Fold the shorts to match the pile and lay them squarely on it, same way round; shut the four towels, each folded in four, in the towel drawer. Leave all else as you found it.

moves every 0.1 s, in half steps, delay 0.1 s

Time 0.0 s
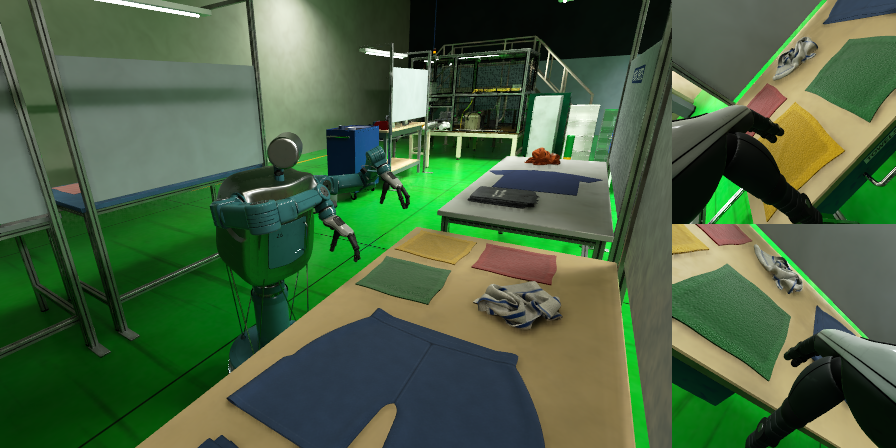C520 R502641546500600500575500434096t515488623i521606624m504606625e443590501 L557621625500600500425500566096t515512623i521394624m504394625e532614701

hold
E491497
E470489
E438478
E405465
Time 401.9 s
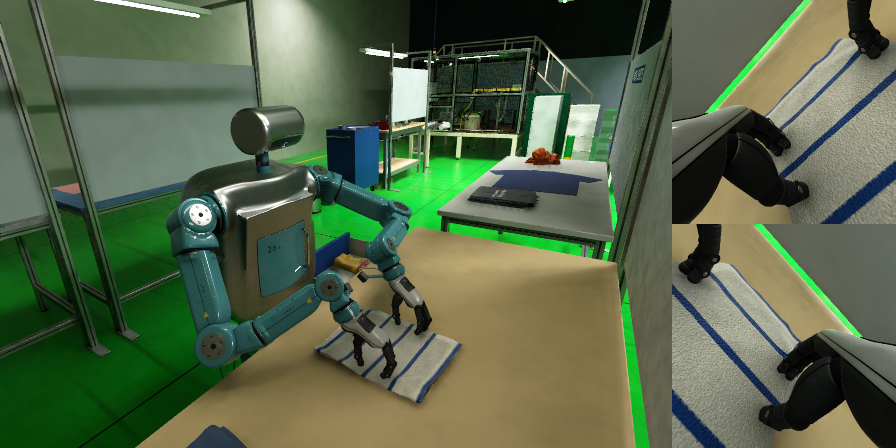C520 R516660425500600500586500448048t515515624i521578626m504578625e429640423 L544660464499600500425499566048t515485625i521422625m504422625e548610550

R500510500 L500510500
R500510500 L500510500
R500500500t501500500 L500500500
hold
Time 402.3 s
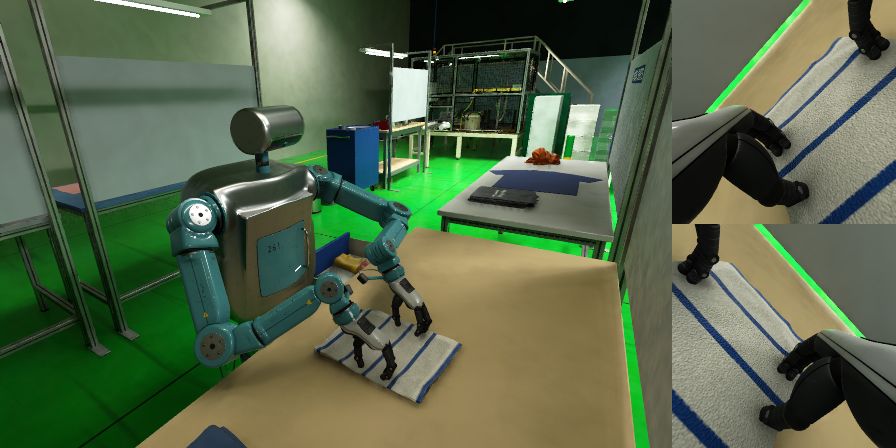C520 R516661425501600500585500448048t514516624i521578625m504578625e429640423 L544661463500600500425500566048t514485625i521422625m504422625e548611550

hold
Lt501499499
Ri501500500
Lt501499500i499500501
Rt501499500
R500502500
R500504500 L500506500t501500500
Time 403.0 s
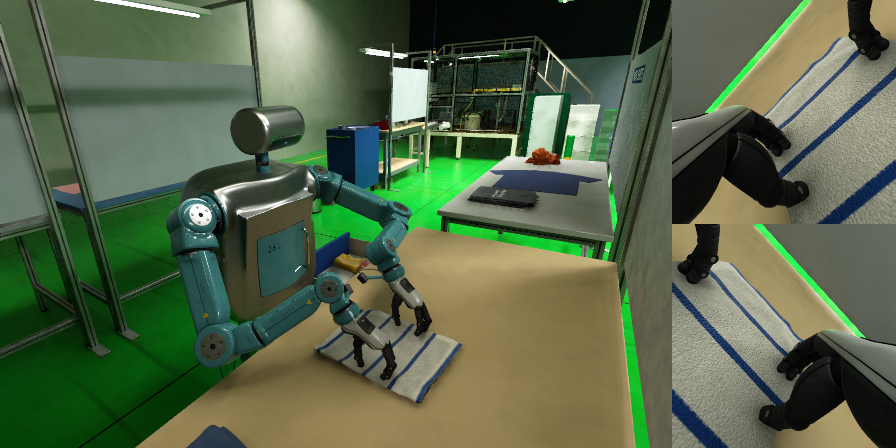C520 R516661425500600500585500448048t515516624i522578625m504578625e429640423 L544660463500600500425500566048t515484624i521422626m504422625e548611550

hold
R500506500m500500501 Li500499499
L500506500
L500508500
R500506500i499500500
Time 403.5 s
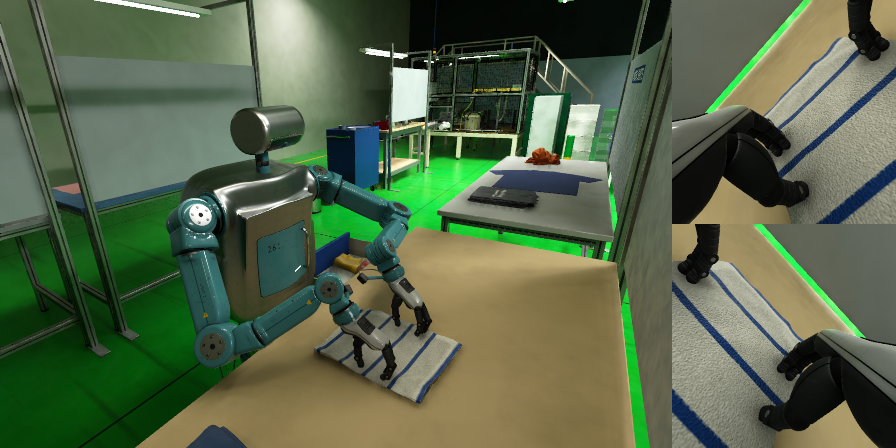C520 R516661425500600500585500448048t515515624i522578625m504578626e429640423 L544661463500600500425500566048t515484624i521422625m504422625e548611550

hold
Lt501500501
Rm500501500 Li501499501
hold
Rt500502500i500498500m500497500 Lt500498500i500502500m500502500
Rt500505500i500495500m500495500 Lt500495500i500506500m500505501
R500506500m500495500
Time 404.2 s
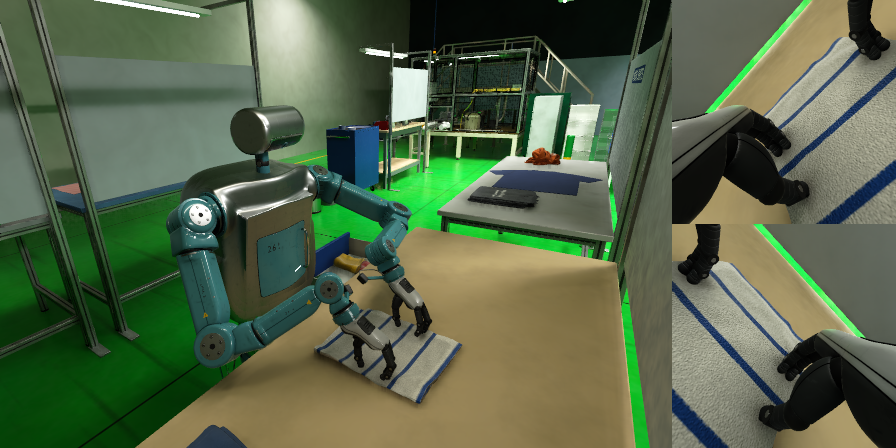C520 R516661425501600500585500448047t515516624i521577625m504577625e429640423 L544661463500600500425500566047t515484625i521423626m504423625e548611550

Ri500495500m500495500 Lt500495500i500505500m500505500
Rt500504500i500495500m500495500 L499508503t500494500i500506500m500506500
Rt500504500i500495500m500495500 Lt500494500i500506500m500506500
Rt500505500i500495500m500495500 Lt500494500i500506500m500505500
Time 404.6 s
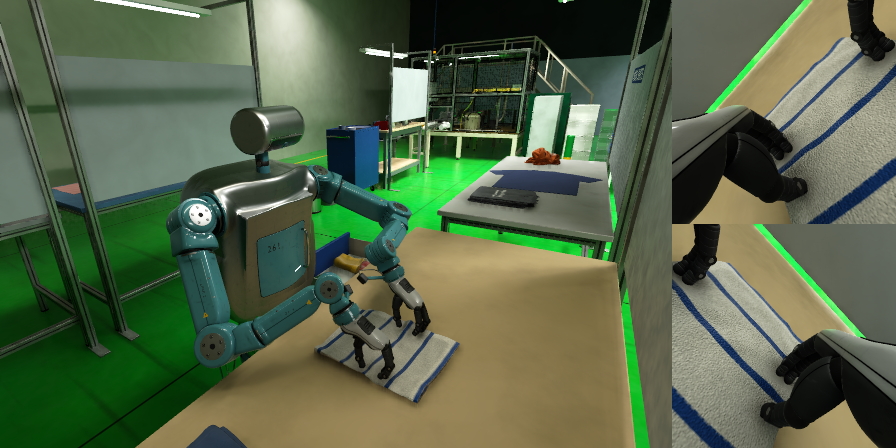C520 R516661425501600500585500448037t515519624i521572625m504571625e429640423 L544661463500600500425500566035t515480625i521429626m504429625e548611550

Rt500505500i500495500m500495500 Lt500493500i500506500m500505500
Rt500505500i500495500m500495500 L501510502t500493499i500507500m500505500
Rt500506500i500494500m500495500 Lt500492499i500507499m500505500
Rt500506500i500494500m500495500 L501508502t500493499i500507499m500505500
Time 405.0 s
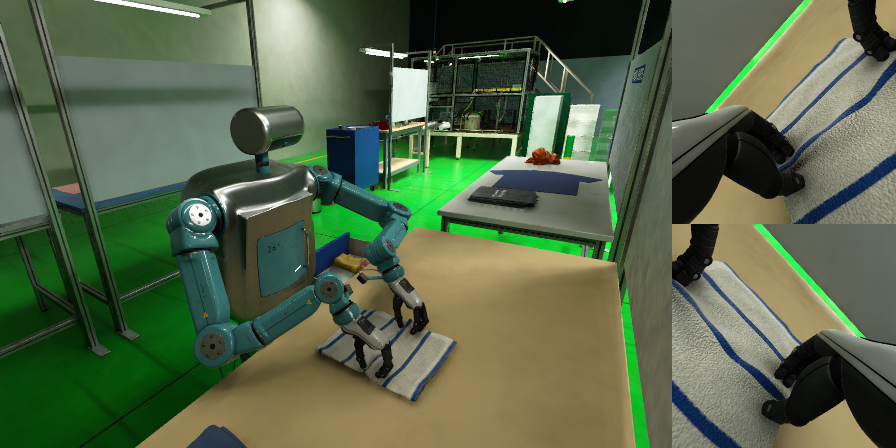C520 R516661425501600500585500448029t515522625i521567626m504565625e429640423 L544661463500600500425500566023t515473625i521436626m504436625e548611550

Rt500507500i500494500m500495500 Li500506500m500505500
Rt500507500i500494500m500495500 Lt500495500i500505500m500505500
Rt500508500i500493500m500495500 Lt500494500i500506500m500505500
Rt500508499i500493499m500495499 L501510502t500493500i500507500m500505500
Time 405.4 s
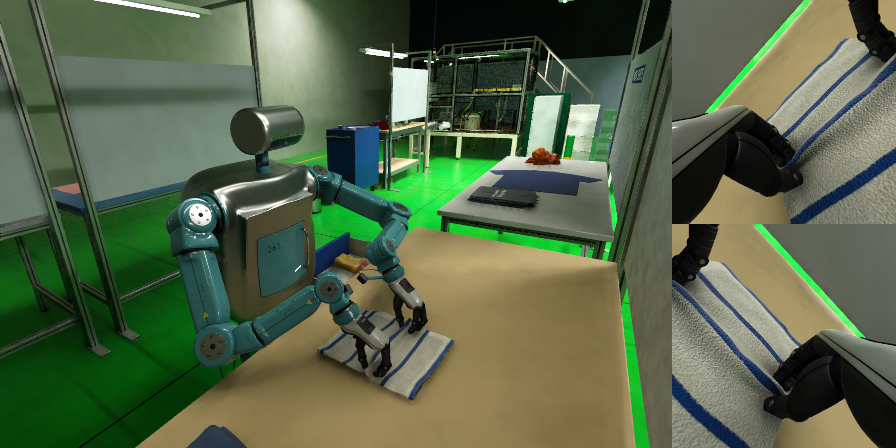C520 R516661425501600500585500448017t515527625i521560626m504559626e429640423 L544661463500600500425500566014t515470625i521441626m504441625e548611550

Rt500509499i500493499m500494500 Lt500497499i500508499m500505500
Rt500509499i500493499m500495500 Li500509498m500506500
R499506498t500503499m500495500 L499510503i499504499m500507500
Ri500494499m500494499 L499508503t501491498i499506498m500503499
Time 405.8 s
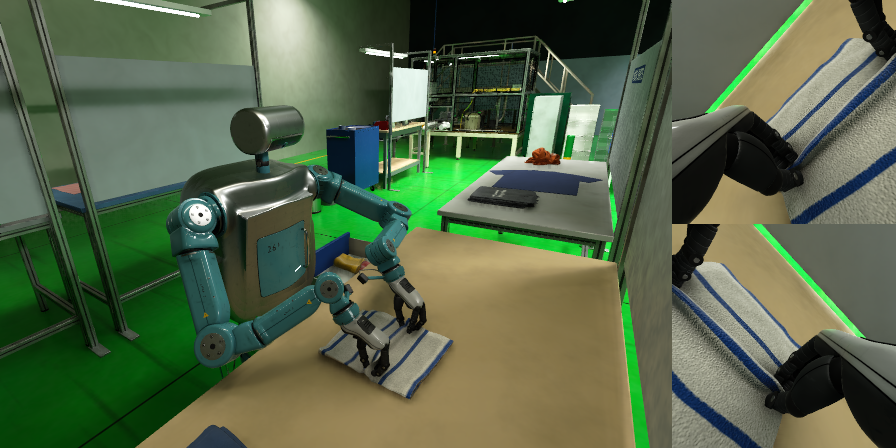C520 R516661425501600500585500448008t515531626i521554626m504555626e429640423 L544661463500600499425500566011t515471625i522447626m504445626e548611550

Ri500499499m500493499 Lt502475493i498515494m500506496
Rt500505499i500498499m500497499 L499510503t504462484i497524488m501511493
Rt501519495i499491496m501495497 Lt505459480i497528485m501513492
Rt503532488i498481492m501491494
